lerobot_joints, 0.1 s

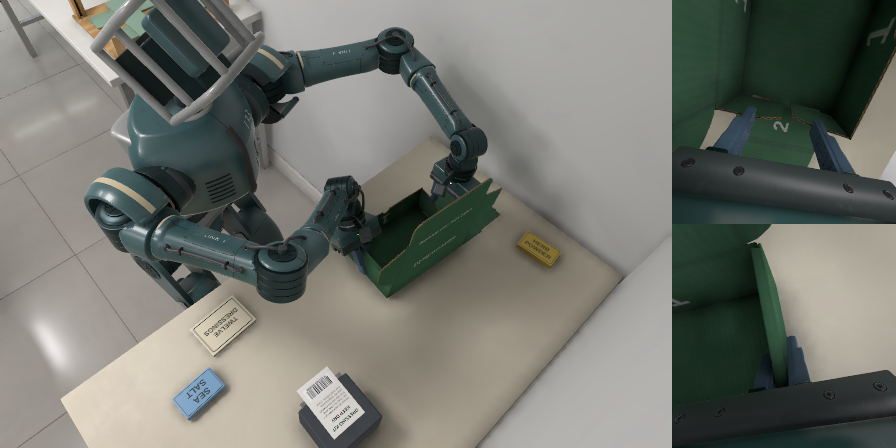R joints 95 -3 -110 98 67 -89 129, 422 42 26, 47 -22 -86, -42 -91 1, 9. L joints 100 44 -106 82 102 -80 -78, 530 255 82, 0 -7 -100, -91 41 -2, 67. Torso joints 364. Base. Camera 612 -520 1046, -25 51 -82, 88 47 3
{"right_j1.pos": 94.7, "right_j2.pos": -3.4, "right_j3.pos": -109.9, "right_j4.pos": 97.9, "right_j5.pos": 67.4, "right_j6.pos": -88.7, "right_j7.pos": 129.4, "right_grip.pos": 8, "left_j1.pos": 99.9, "left_j2.pos": 44.3, "left_j3.pos": -105.6, "left_j4.pos": 82.4, "left_j5.pos": 101.7, "left_j6.pos": -80.4, "left_j7.pos": -77.8, "left_grip.pos": 61, "t1.pos": 364.4, "forward.pos": 0.0, "left.pos": 0.0, "turn_left.pos": 0.0}

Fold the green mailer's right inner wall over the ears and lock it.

{"right_j1.pos": 93.0, "right_j2.pos": -3.9, "right_j3.pos": -111.9, "right_j4.pos": 96.8, "right_j5.pos": 65.9, "right_j6.pos": -87.9, "right_j7.pos": 129.7, "right_grip.pos": 8, "left_j1.pos": 98.5, "left_j2.pos": 43.5, "left_j3.pos": -106.2, "left_j4.pos": 81.1, "left_j5.pos": 101.6, "left_j6.pos": -79.9, "left_j7.pos": -78.6, "left_grip.pos": 62, "t1.pos": 362.7, "forward.pos": 0.0, "left.pos": 0.0, "turn_left.pos": 0.0}
